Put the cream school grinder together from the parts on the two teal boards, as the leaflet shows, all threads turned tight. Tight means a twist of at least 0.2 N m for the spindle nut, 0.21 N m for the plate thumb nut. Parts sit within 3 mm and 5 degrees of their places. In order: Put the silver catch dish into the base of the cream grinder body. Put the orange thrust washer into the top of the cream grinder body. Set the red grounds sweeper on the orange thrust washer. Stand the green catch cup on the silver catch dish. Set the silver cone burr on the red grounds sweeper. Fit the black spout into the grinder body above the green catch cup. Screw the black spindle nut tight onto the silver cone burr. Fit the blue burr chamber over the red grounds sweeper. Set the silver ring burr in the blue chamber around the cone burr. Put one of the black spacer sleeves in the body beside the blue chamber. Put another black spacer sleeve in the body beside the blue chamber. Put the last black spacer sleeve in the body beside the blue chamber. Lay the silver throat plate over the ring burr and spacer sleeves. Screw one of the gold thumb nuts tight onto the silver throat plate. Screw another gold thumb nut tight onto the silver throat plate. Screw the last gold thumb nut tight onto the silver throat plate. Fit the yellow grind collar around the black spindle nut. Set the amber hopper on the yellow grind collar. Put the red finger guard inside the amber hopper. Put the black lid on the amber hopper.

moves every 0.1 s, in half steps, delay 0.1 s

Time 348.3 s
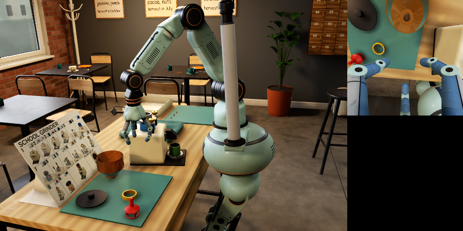C519 R460632560501600500565499576071t500456646i538522647m463522646e518512592

R484570421498476500500
R482572426498476500500
R485576429498478500500
R486578437498484502500
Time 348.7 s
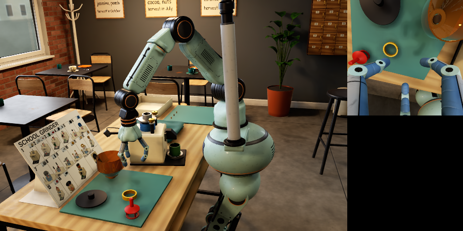C519 R456649541502600500548499588071t500456646i538522647m463522646e504527576

R489578449498490502500
R493566465498494500500
R496552482
R497530494
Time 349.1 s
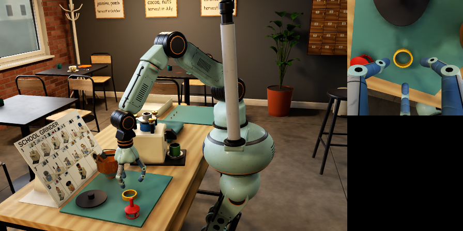C519 R455664532502600500542499591071t500456646i538522647m463522646e499536569

R500512498
R500502500
hold
hold
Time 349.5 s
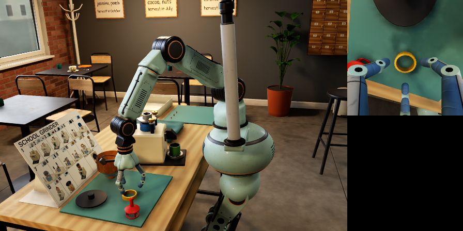C519 R454668531501600499542500591071t500456646i538522647m463522646e498539568

hold
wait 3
R500512500
R500522500
R498532500
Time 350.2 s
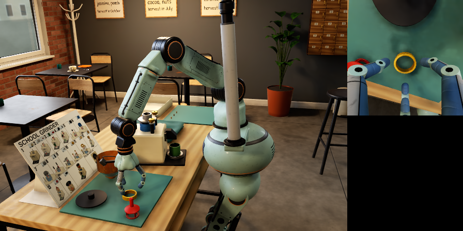C519 R454670531501600499542500591071t500456646i538522647m463522646e497541567

R498536500
R500530500
R502522500
R500510500
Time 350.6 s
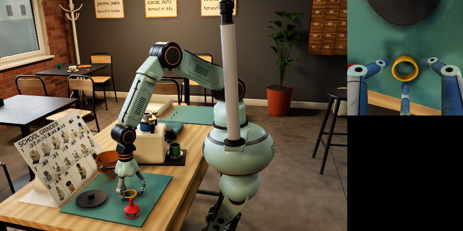C519 R454677531501600499542500591071t500456646i538522647m463522646e495545566

hold
hold
Rt500512500i490494500m510494500
hold
Rt500512500i490494500m510494500
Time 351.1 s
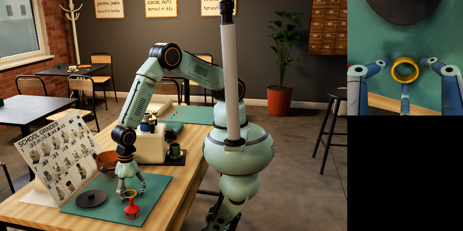C519 R454677531501600499542500591061t500462647i534520647m466519646e495545566

Rt500502500i499499500m501499500
Rt500508497i489494496m511494496
Rt500516494i479488491m521488491
R500502500t500522491i472484487m527484487
Ri473485488
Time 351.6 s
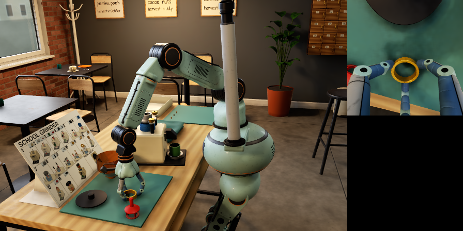C519 R454677531501600499542500591053t500466646i530517646m470518646e495545566

Rt500521492i474485488
hold
hold
R500484500
R500466502
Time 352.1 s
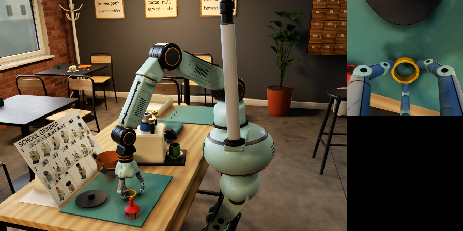C519 R454677531501600499542500591053t500466646i530518646m470518646e495545566

R501444510
R502426518
R504416534500502500500
R507412550500504500500
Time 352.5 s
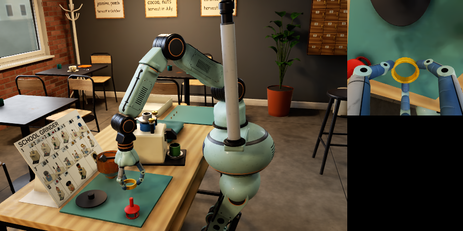C519 R454663534501600499542500591053t500466646i530518646m470518646e499537570

R510414559502504500500
R511418565502506500500
R511420571500506498500
R510424575500506498500
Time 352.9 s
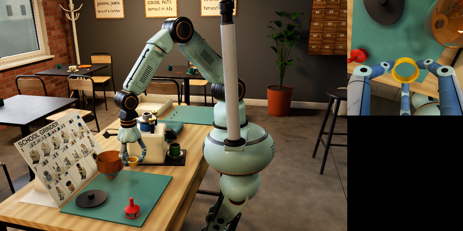C519 R457642549501600499546501589053t500466646i530518646m470518646e510519584

R510426579502506500500
R512430579502506500500
R513436583502506500500
R511442587502506498500
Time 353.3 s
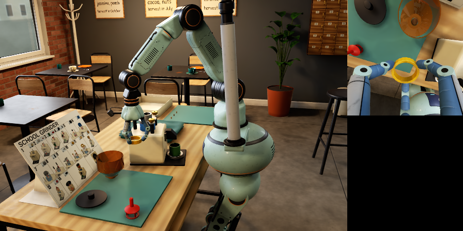C519 R459627567500600499550501587053t500466646i530518646m470518646e521509597

R512448591502506498500
R512456595502506500500
R513464597502506500500
R516470603502506498500
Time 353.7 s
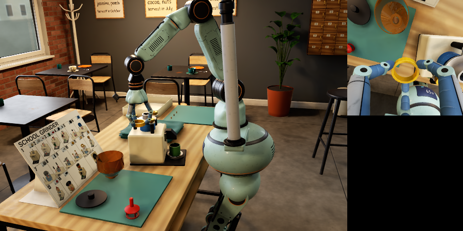C519 R462618585500600499553501585053t500466646i530518646m470518646e529505604

R516480603502506500500
R514488603502504500500
R513496597502502500500
R511502587502502500500
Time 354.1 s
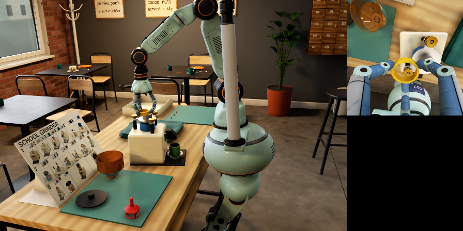C519 R466614610501600499556501583053t500466646i530518646m470518646e538502612

R509504565
R506504544
R503502522
Rt500520493i474484488m525483488
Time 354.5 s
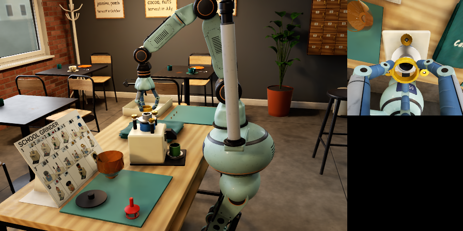C519 R467614621501600499557501582053t500466646i530518646m470518646e538501614

hold
hold
R500512500500500498500
R500522500
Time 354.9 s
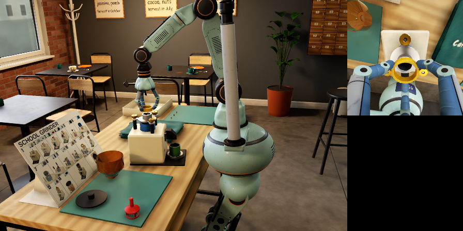C519 R467615621501600499557500582053t500466646i530517646m470517646e538502614

R498524500
R500522500
R500522500
R500524500498500500500
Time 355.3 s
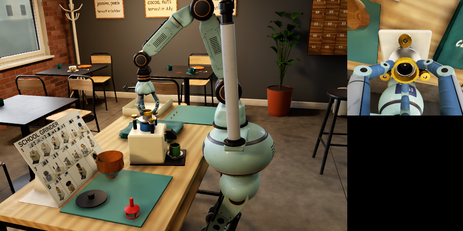C519 R467620621502600499557500582053t500466646i530517646m470517646e535503614

R500526500
R500522500
R500512500
hold
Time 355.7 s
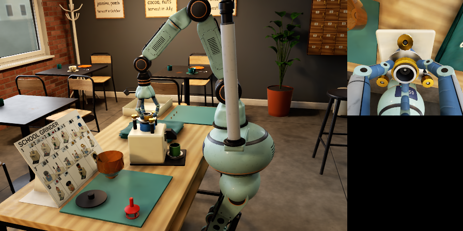C519 R467625621502600498557500582053t500466646i530517646m470517646e532504615

hold
R500500500
hold
Rt500516495i480488492m520488492
Rt500505499i493496498m507496498
Rt500499500i501500500m499500500
Rt500497500i503502500m497501500
Rt500495500i504502500m496502500
Rt500494500i505503500m495503500
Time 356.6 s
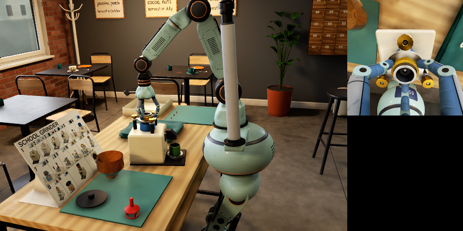C519 R467625621501600498557501582058t500463646i532519646m467519646e531504615

hold
Rm498501500
R500498500
R500488500
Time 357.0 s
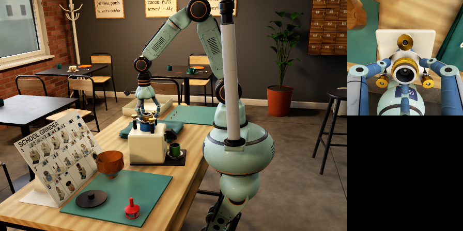C519 R467625621502600498557500582068t500458646i536521646m464521646e531504615

R500474498t500494500i506503500m495503500
R495458495t500482500i516509500m484509500
R488450485t500471500i525514500m475515500
R471454465t500473500i525515500m474515500
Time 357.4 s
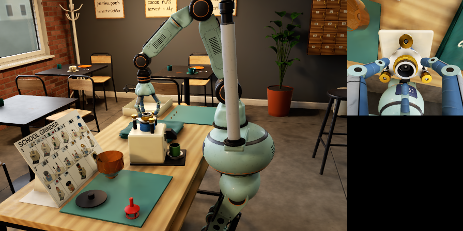C519 R466618620501600498557501582088t500447647i545526647m455526647e536502614

R456466443
R446484430t500492500
R440500425t500496500
R440516425i501500500
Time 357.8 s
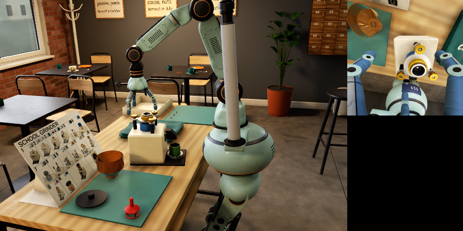C519 R458612609502600499557500582136t500425647i566538647m434538647e532503612

R442528427
R444538429500502502500
R446544430
R449550434
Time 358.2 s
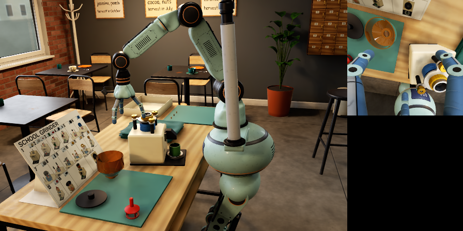C519 R444619591502600500558499582138t500422647i567539647m433538647e515512604

R450556438
R452562440
R457566445
R466568456
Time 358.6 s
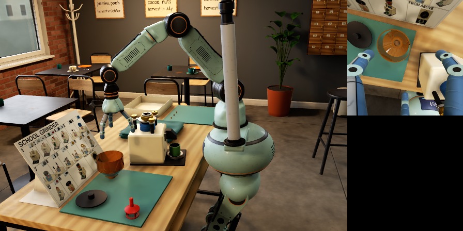C519 R433631577502600500558499582138t500422647i567538647m433538646e501523597

R476566469
R486552482
R495536493
R498518498
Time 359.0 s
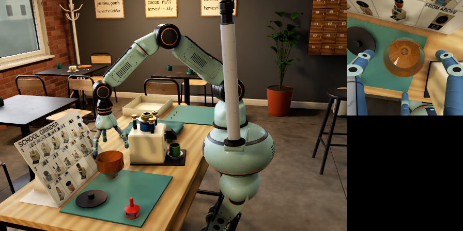C519 R429643572502600500558499582138t500422647i567538647m433538646e495529594

hold
hold
hold
R500512500
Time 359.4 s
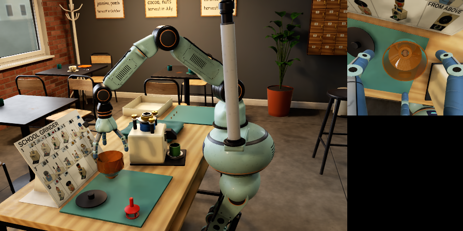C519 R428646571501600499558500582138t500422647i567538647m433538646e494530593

R500526500
R500538500
R500546500
R500540500
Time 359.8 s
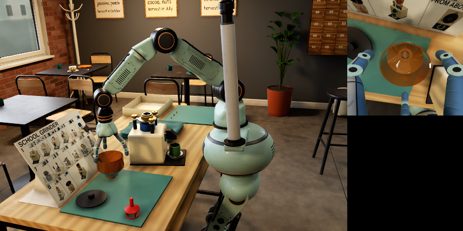C519 R428652571501600499558500582138t500422647i567538647m433538646e492533593

R500526500
R500512500
hold
hold
